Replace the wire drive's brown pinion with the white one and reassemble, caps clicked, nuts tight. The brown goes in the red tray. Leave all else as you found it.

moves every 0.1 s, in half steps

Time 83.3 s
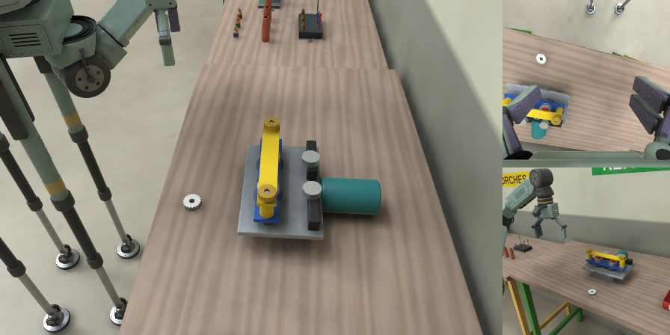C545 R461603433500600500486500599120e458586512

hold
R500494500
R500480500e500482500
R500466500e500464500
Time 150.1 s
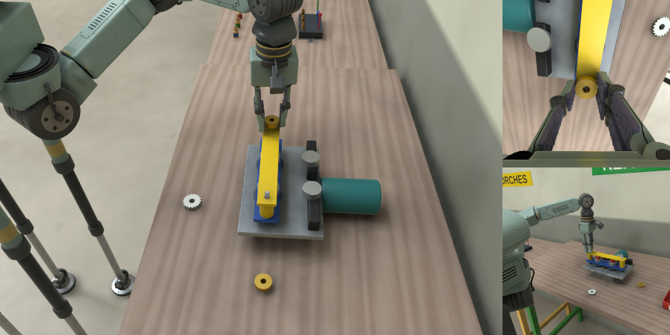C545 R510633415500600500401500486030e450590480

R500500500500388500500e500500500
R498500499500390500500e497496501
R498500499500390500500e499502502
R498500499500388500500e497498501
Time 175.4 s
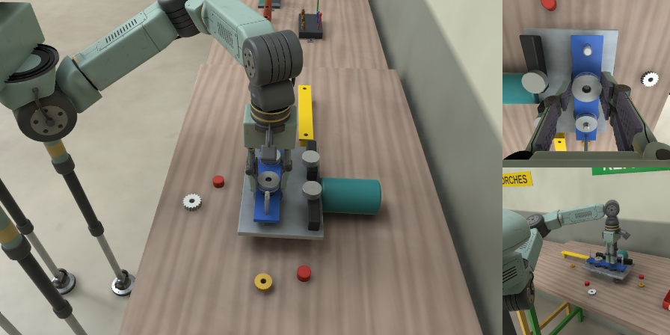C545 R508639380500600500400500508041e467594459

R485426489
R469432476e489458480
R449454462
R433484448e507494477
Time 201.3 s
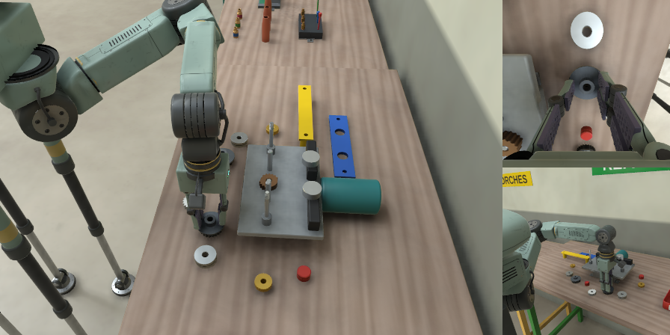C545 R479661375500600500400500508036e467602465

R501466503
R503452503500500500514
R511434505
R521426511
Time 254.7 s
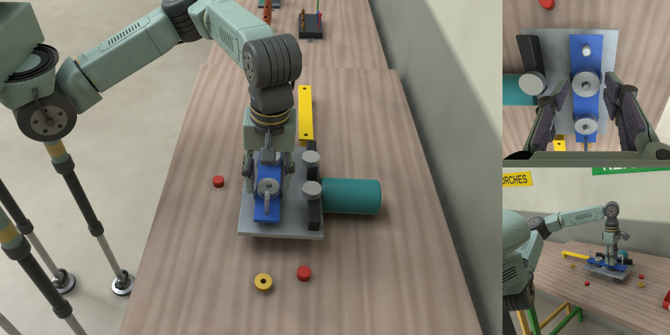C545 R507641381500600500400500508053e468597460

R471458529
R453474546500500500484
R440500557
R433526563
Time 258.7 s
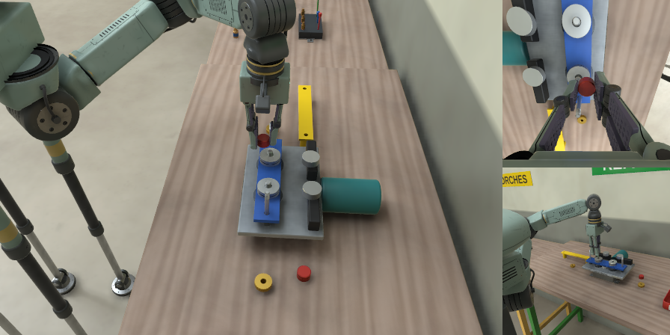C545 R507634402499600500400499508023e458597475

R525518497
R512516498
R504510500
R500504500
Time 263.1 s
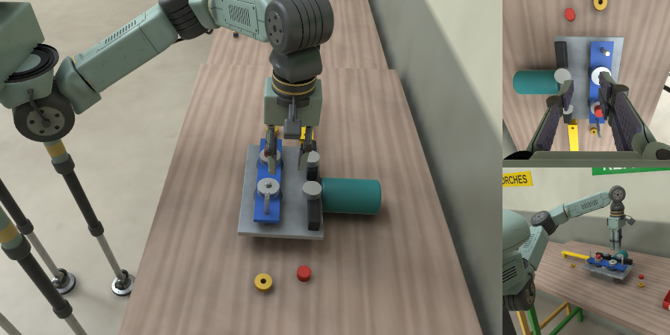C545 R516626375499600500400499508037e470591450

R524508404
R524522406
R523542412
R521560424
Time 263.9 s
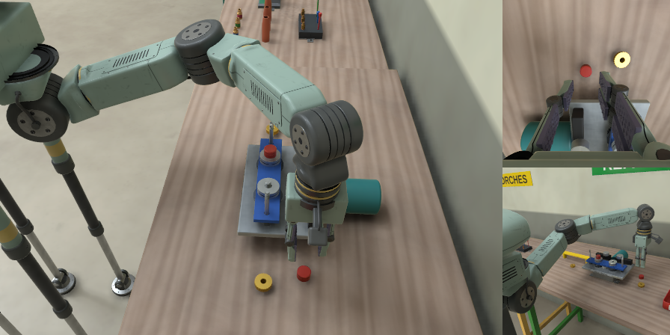C545 R523649348500600501400500508037e479601425

R501560498
R500548500
R500532500
R500520500
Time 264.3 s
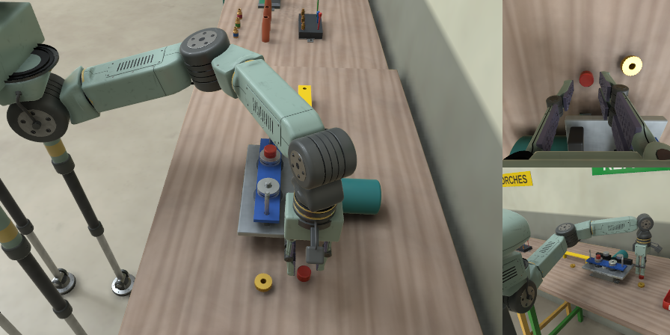C545 R523659348500600500400500508037e480606427

R499510502
hold
hold
hold
R501510498
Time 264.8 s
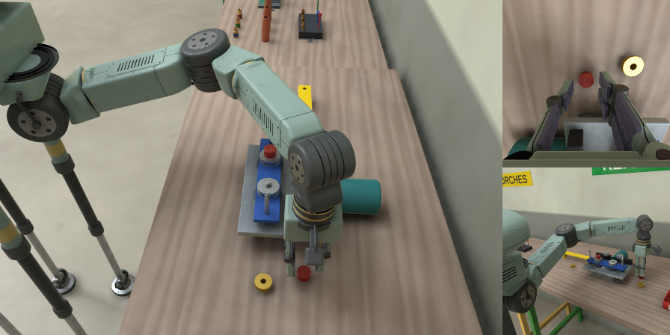C545 R523659348500600500400500508037e480607427

R501522498
R500528500
R502526501
R500516500
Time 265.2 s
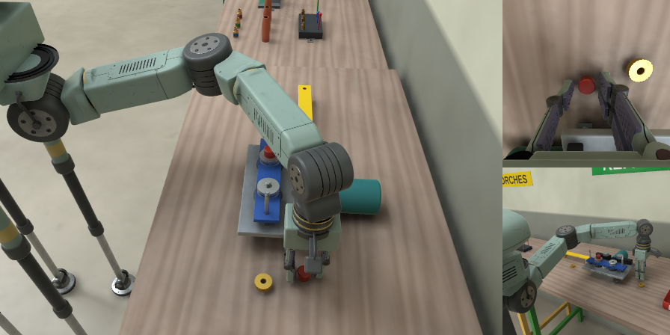C545 R523665348500600500400500508037e481609427

R500508500500500500479
R500504500
R500504500
hold
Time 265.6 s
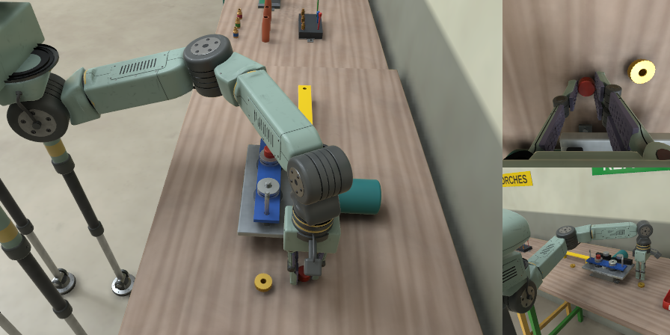C545 R523666348500600500400500508024e481610427

hold
R500492500
R500482500
R500464500500500500490
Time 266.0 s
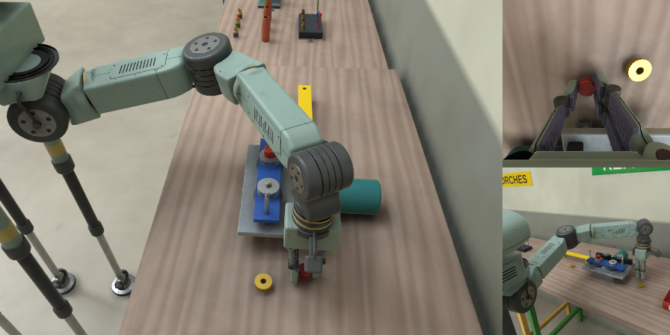C545 R523663348500600500400500508023e481609427

R499452502
R498434506
R493422512
R488416523
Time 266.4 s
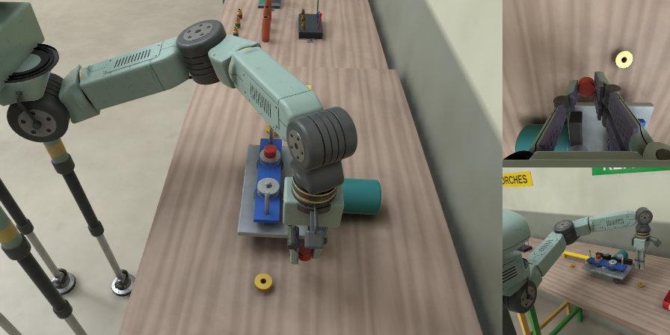C545 R522648350500600500400500508023e479603427

R485410537
R479414545
R473422554
R469432565
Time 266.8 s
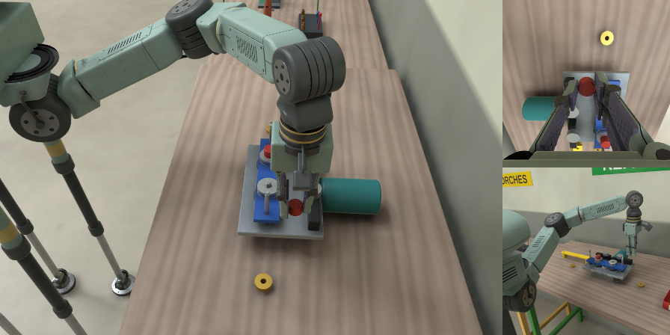C545 R517630360501600500400501508023e475593435

R468446573
R467468575
R467492571
R474520557
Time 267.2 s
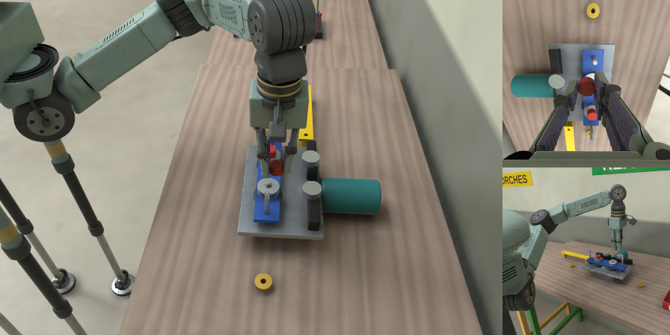C545 R510625376501600500400501508023e469590450

R481542542
R489550526
R495544513
R498534504
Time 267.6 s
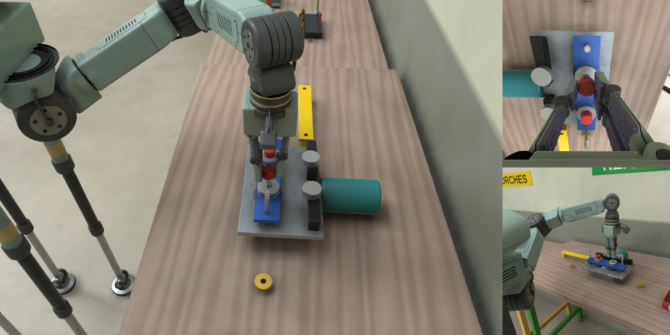C545 R508634381500600500400500508023e468594458

R500522500
R500512500
hold
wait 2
R500502500
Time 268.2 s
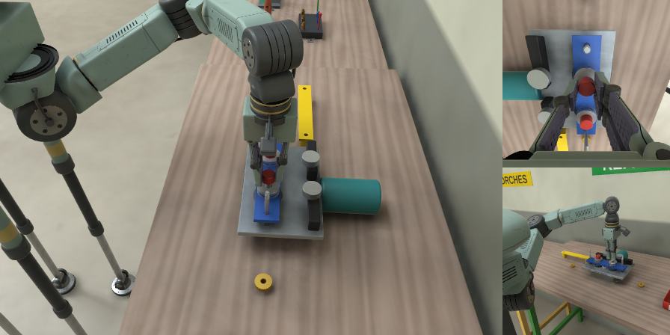C545 R508637381500600500400500508023e468595459

R500508500
R500512500
R500514500
R500514500
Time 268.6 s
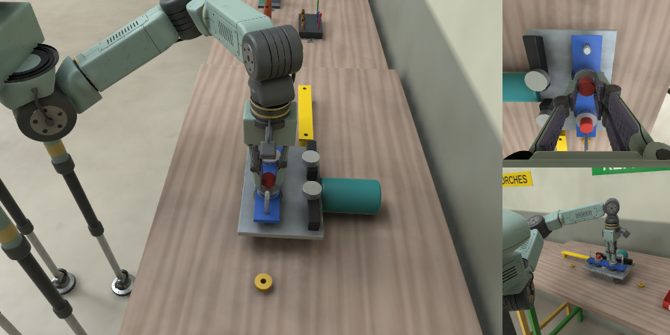C545 R508639380500600500400500508023e468596459

R500514500
hold
R500506500
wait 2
R500512500
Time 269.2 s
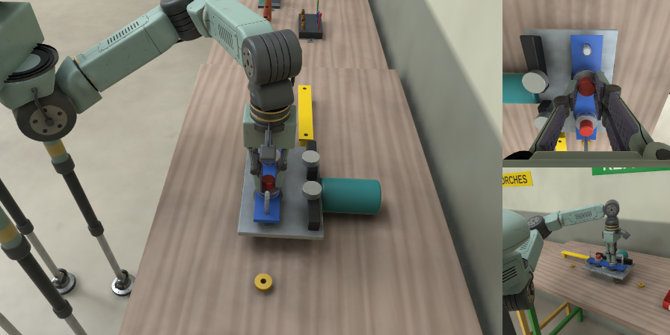C545 R508640380500600500400500508023e468597460

R500518500
R500524500
R500526500
R500528500
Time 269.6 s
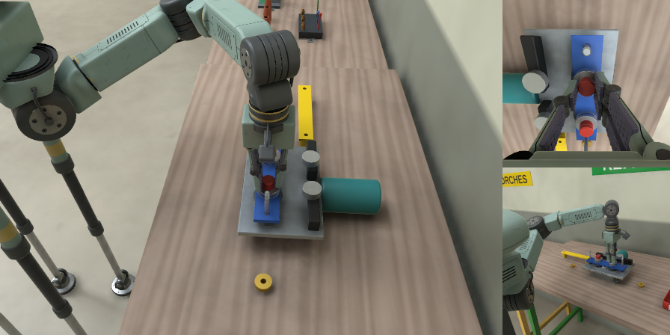C545 R508640380501600500400501508023e468597460

R500530500
hold
hold
R500514500
R500500500
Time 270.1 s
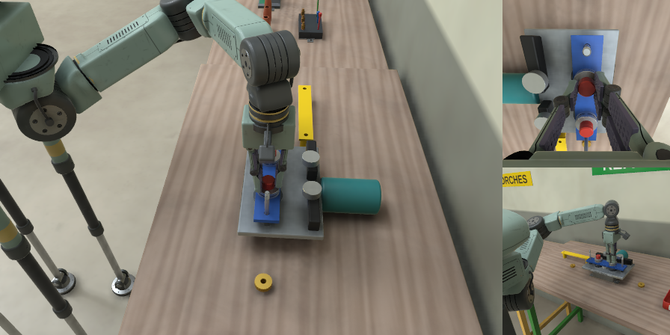C545 R508640380501600500400501508023e468597460

R500496500
R500494500
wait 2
R500496500499500502510
R500498500499500502514
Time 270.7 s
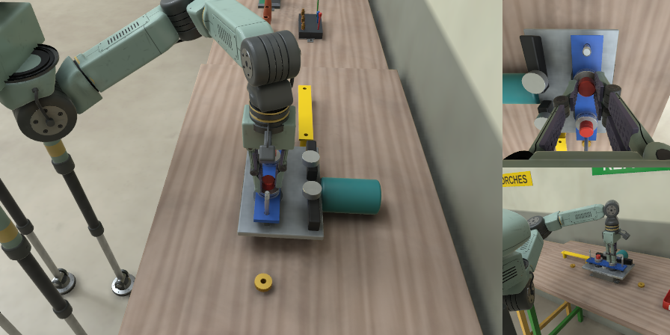C545 R508640380501600500400501508024e468597460

hold
hold
hold
R500500500
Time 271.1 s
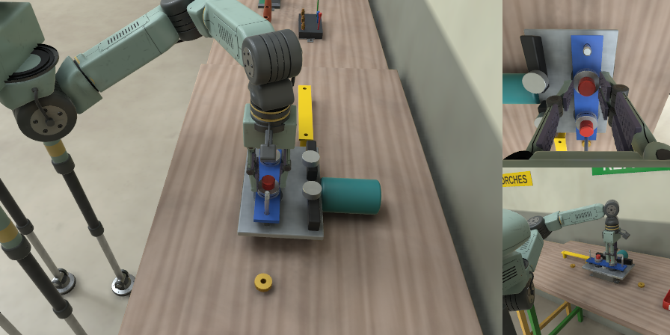C545 R508640380500600500400500508037e468597460

R500490500
R501476503
R505462515
R509454530500500500510
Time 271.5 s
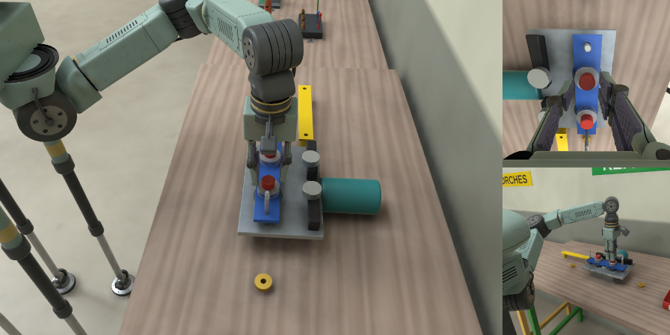C545 R508635382500600500400500508037e467595460

R518456555
R526464578
R534474596
R535484603
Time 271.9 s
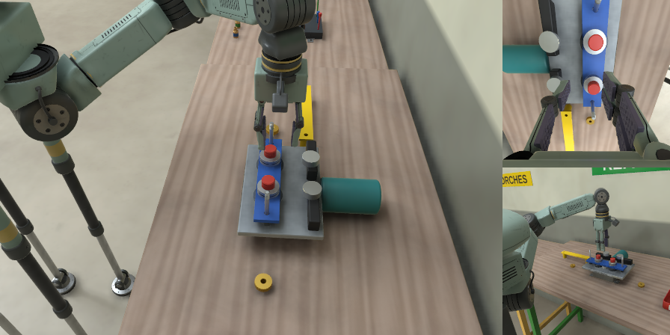C545 R513627398500600499400500508047e462593467

R535496603
R535504603
R536510606
R534516605
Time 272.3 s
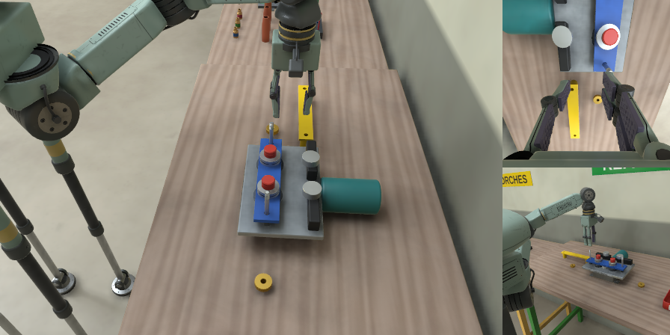C545 R521627421500600499400500508047e457597477

R536524601e474504531
R535532599e477500525
R532540595
R531548588
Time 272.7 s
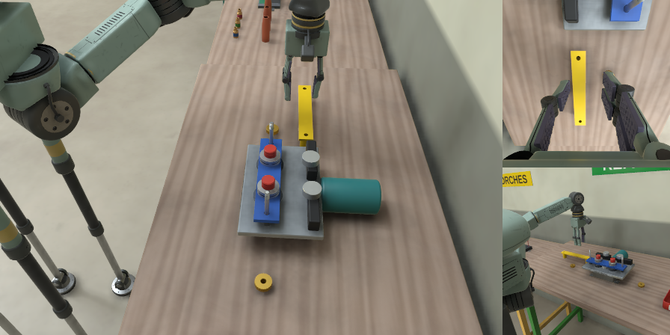C545 R529634443500600499400500508047e452599483

R525556575
R521560559
R514558540
R508550523
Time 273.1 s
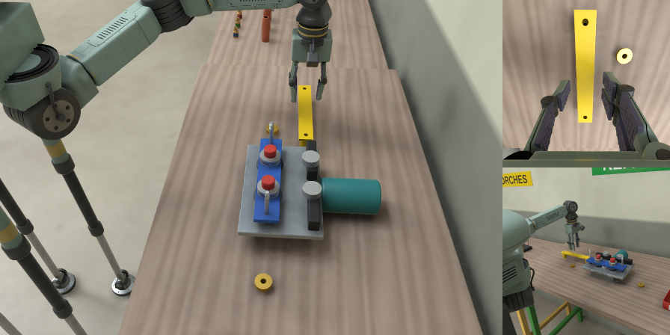C545 R533647456500600499400500508047e451606487

R502536510
R501524503
R500512500
R500504500
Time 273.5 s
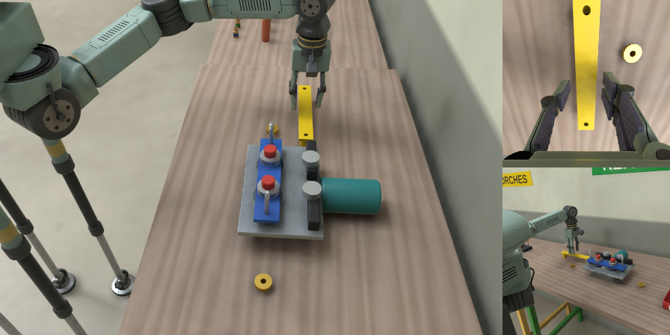C545 R534652457500600500400500508047e450609488

hold
hold
R500510500
R500520500
R500526500
